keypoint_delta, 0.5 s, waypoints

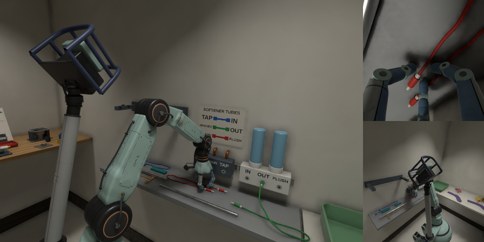R 138 523 869, 9 100 1, 43 -5 90, 31, tips 0 -23 147, 21 12 146, -20 12 146. Base. Camera 542, 1 19 98, 100 -4 0

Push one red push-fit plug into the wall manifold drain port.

R500505500504500507496500492t500504500i496498500m503498500 B500500500
